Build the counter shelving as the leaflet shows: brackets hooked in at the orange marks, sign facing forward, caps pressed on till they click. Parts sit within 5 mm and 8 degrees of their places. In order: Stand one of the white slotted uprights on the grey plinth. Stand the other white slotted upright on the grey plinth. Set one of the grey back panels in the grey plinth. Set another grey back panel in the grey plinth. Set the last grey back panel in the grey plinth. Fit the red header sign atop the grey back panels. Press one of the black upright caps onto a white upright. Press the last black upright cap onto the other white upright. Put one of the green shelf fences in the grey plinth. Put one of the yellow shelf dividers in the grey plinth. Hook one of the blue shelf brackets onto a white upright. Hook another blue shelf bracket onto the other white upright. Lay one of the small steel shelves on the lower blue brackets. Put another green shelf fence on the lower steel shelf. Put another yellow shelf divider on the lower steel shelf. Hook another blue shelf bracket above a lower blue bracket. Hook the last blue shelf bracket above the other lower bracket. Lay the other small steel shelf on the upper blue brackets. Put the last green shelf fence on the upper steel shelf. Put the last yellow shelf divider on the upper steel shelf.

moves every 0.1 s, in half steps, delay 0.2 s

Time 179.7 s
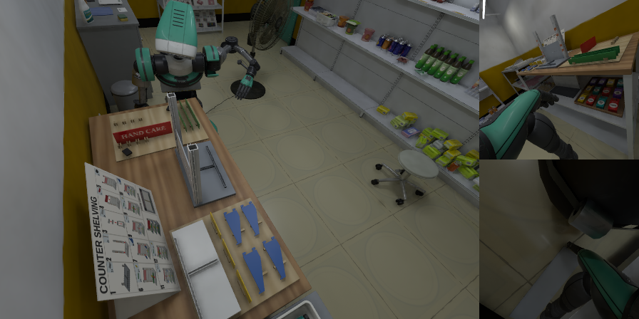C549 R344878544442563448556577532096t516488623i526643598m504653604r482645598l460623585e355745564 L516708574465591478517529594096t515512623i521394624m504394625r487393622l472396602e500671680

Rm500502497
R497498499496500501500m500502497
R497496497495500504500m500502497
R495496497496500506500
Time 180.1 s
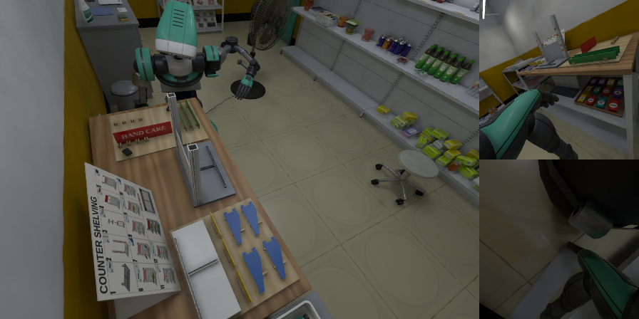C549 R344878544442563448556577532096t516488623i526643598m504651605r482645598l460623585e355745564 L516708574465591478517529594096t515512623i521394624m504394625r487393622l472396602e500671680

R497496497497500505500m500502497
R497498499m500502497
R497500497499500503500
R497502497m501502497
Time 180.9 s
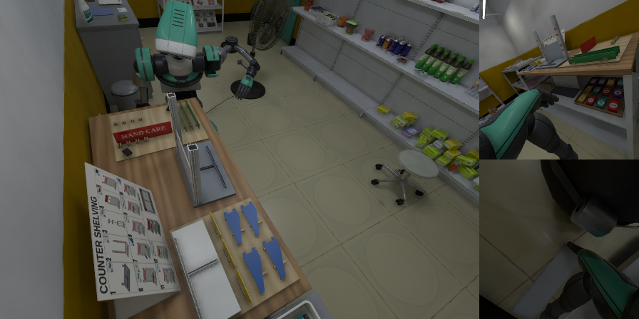C549 R343878543441560447553579530096t516488623i526643598m504652605r482645598l460623585e357745566 L516708574465591478517529594096t515512623i521394624m504394625r487393622l472396602e500671680

R492498494496500506500m501502497
R490498495m501502497
R489498493m500502497
R489496493494502508500m500502497
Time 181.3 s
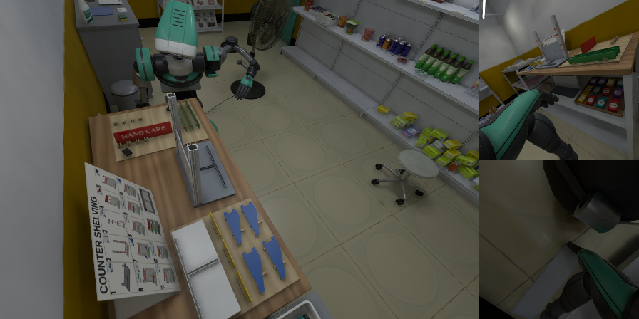C549 R342878542441561447554578530096t516488623i526643598m505653602r482645598l460623585e357745566 L516708574465591478517529594096t515512623i521394624m504394625r487393622l472396602e500671680

R491496492m500502497
Rm501502497
Rm500502497
Rm500502497
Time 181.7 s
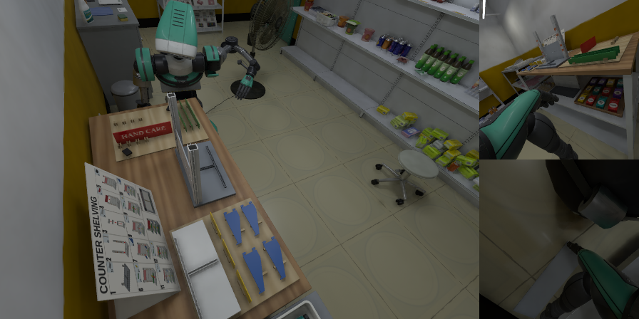C549 R341878541441561447555578530096t516488623i526643598m505657597r482645598l460623585e358746567 L516708574465591478517529594096t515512623i521394624m504394625r487393622l472396602e500671680

Rm499502497
Rm499502497
R498494501m499502497
R501488502
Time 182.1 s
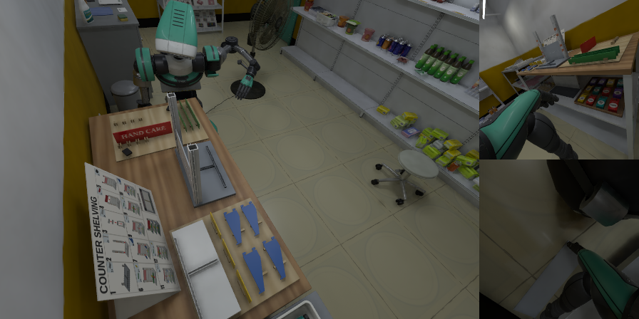C549 R340878541441561447554578530096t516488623i526643598m505659595r482645598l460623585e359746567 L516708574465591478517529594096t515512623i521394624m504394625r487393622l472396602e500671680

R501484502494500508500m499501499
R501482502m500499502
R501482504497500505500m501498504
R501482502497500503500m501497504e480488477
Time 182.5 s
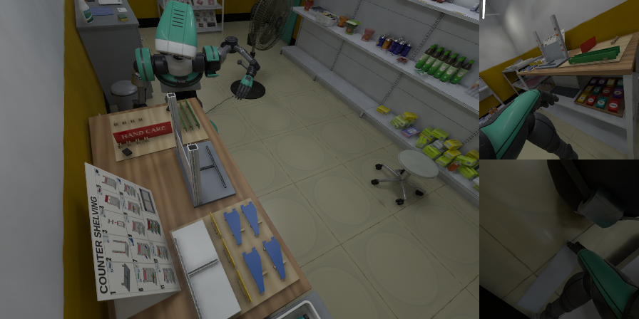C549 R340876541439558446552581528096t516488623i526643598m503660593r482645598l460623585e353744563 L516708574465591478517529594096t515512623i521394624m504394625r487393622l472396602e500671680

R501484504497500503500m501498503
R498484501m500497504
R501484504499500503500
R501484502m500499501
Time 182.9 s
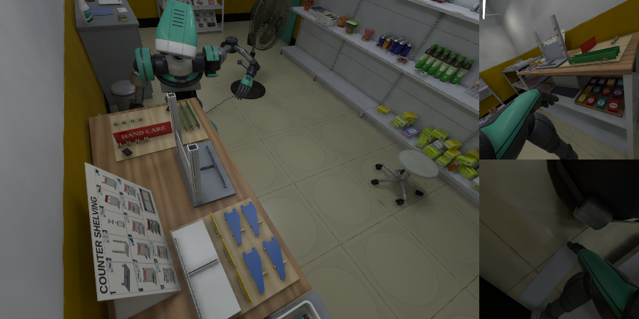C549 R341872541438556445550582527096t516488623i526643598m504657597r482645598l460623585e348742559 L516708574465591478517529594096t515512623i521394624m504394625r487393622l472396602e500671680

Rm500499501
R497496499m500499501
Rm500498502
hold
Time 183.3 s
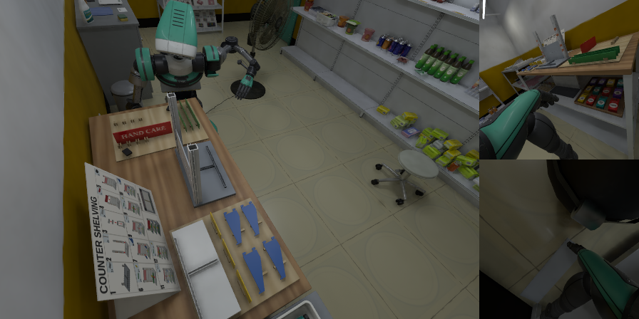C549 R341870541438555444550583526096t516488623i526643598m504654601r482645598l460623585e345740557 L516708574465591478517529594096t515512623i521394624m504394625r487393622l472396602e500671680

R501500502
R506506506502500499500
R514512510503500497500
R518514511504500494500
R516512509504500494500
R516512511504500494500
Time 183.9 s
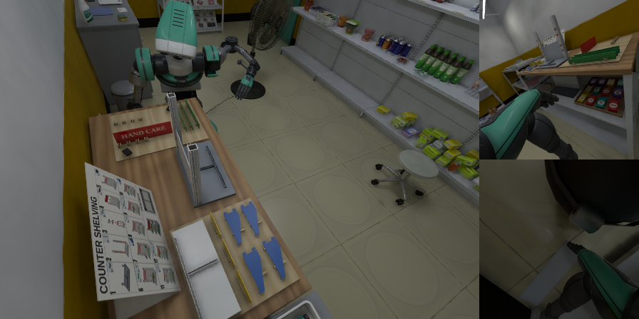C549 R342871543438556445550582527096t516488623i526643598m504653602r482645598l460623585e346741558 L516708574465591478517529594096t515512623i521394624m504394625r487393622l472396602e500671680

R516514511504500494500
R514514510504500494500
R514512510504500494500
R508506506
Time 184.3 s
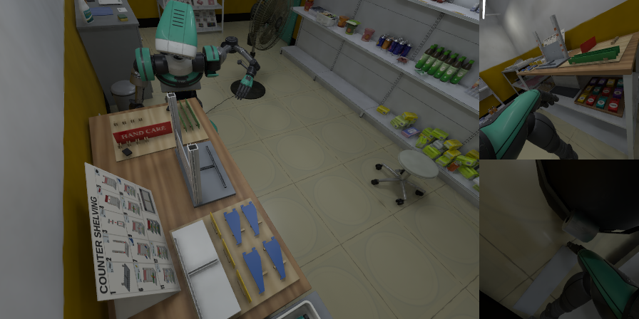C549 R345874545440560447553579530096t516488623i526643598m504653602r482645598l460623585e349742559 L516708574465591478517529594096t515512623i521394624m504394625r487393622l472396602e500671680

hold
hold
hold
R500500500m500488511
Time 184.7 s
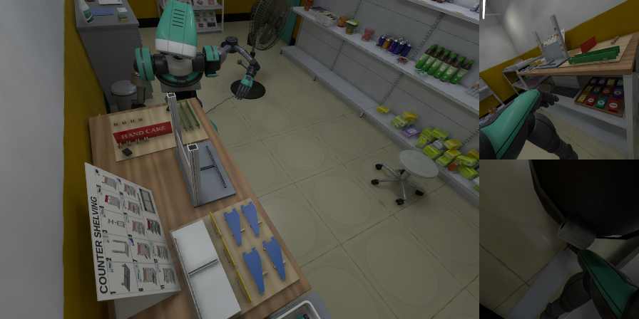C549 R347876546442563448555577531096t516488623i526643598m504653602r482645598l460623585e351743561 L516708574465591478517529594096t515512623i521394624m504394625r487393622l472396602e500671680

Rm500487512
Rm500487511
Rm500490507
Rm500492504
Rm500494503
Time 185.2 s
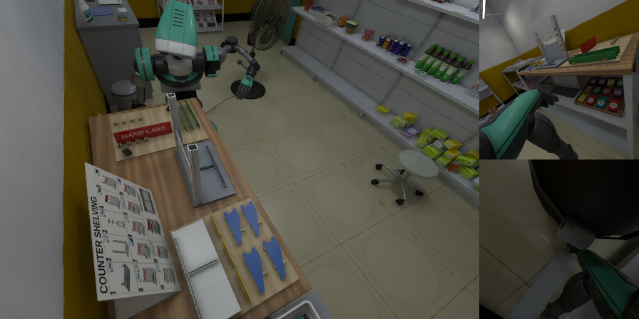C549 R347876546442563448555577531096t516488623i526643598m504640614r482645598l460623585e351743561 L516708574465591478517529594096t515512623i521394624m504394625r487393622l472396602e500671680

Rm500496502
hold
hold
hold
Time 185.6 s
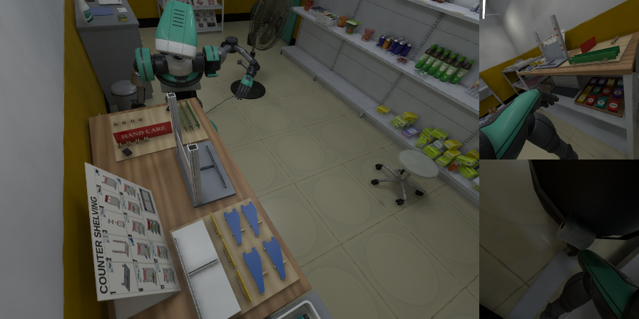C549 R347876546442563448555577531096t516488623i526643598m504632619r482645598l460623585e351743561 L516708574465591478517529594096t515512623i521394624m504394625r487393622l472396602e500671680

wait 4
R504506501501498497500
R507512502503498495500
R507516502503500495500
R503512501
R500508500
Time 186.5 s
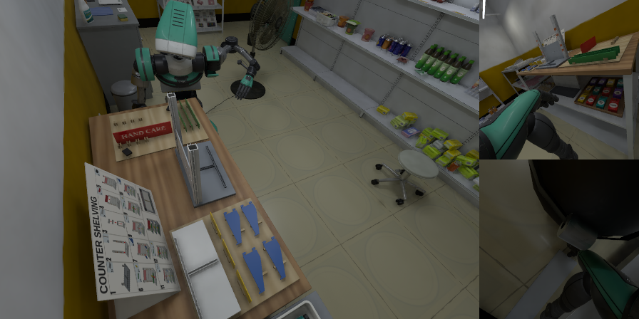C549 R348877546443564448556576532096t516488623i526643598m504630619r482645598l460623585e353744562 L516708574465591478517529594096t515512623i521394624m504394625r487393622l472396602e500671680

R499504498
R500504500
hold
hold
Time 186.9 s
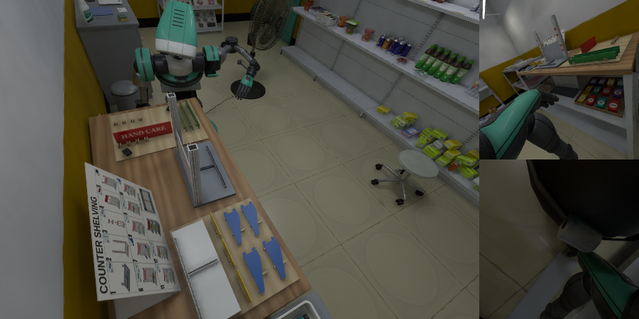C549 R348879546444565449557575533096t516488623i526643598m504630619r482645598l460623585e357745566 L516708574465591478517529594096t515512623i521394624m504394625r487393622l472396602e500671680

hold
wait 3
R501500497
hold
hold
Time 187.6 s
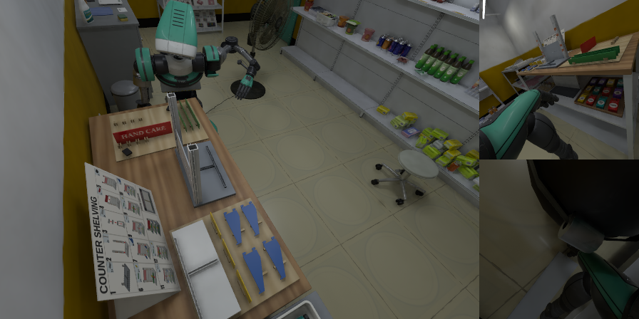C549 R348879546444565449557575533096t516488623i526643598m504630619r482645598l460623585e359746567 L516708574465591478517529594096t515512623i521394624m504394625r487393622l472396602e500671680

hold
R498500501
R496500501
hold
hold
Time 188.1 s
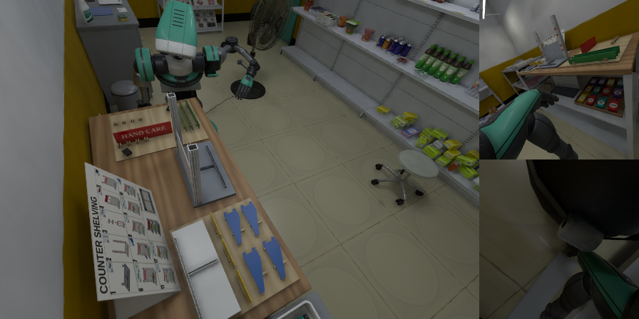C549 R348879546444565449557575533096t516488623i526643598m504630619r482645598l460623585e359746567 L516708574465591478517529594096t515512623i521394624m504394625r487393622l472396602e500671680

R500500500
hold
hold
hold
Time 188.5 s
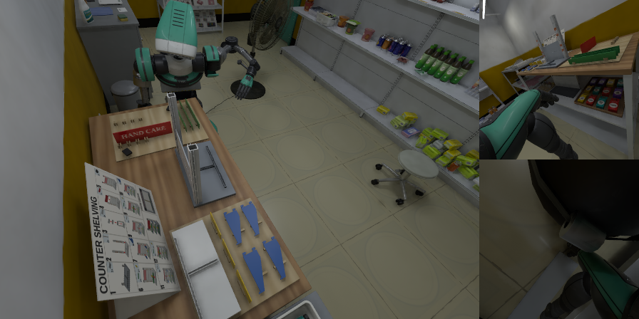C549 R348880546444565449557575533096t516488623i526643598m504630619r482645598l460623585e360746568 L516708574465591478517529594096t515512623i521394624m504394625r487393622l472396602e500671680

hold
R501500502
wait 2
R500500500
hold
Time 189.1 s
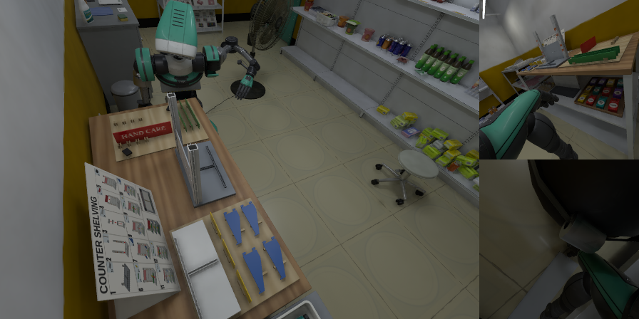C549 R348880547444565449557575533096t516488623i526643598m504630619r482645598l460623585e360746568 L516708574465591478517529594096t515512623i521394624m504394625r487393622l472396602e500671680

hold
R495498497
R492498496
hold
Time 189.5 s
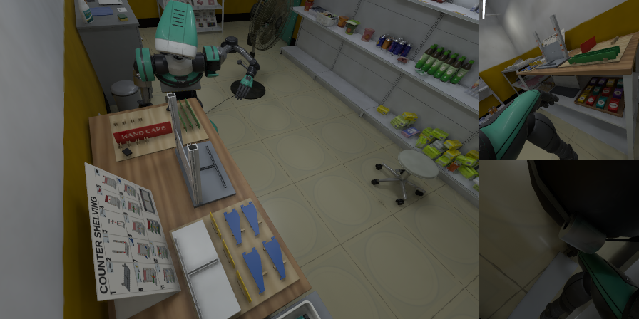C549 R348880547444565449557575533096t516488623i526643598m504630619r482645598l460623585e361746568 L516708574465591478517529594096t515512623i521394624m504394625r487393622l472396602e500671680

hold
R500500500
hold
hold
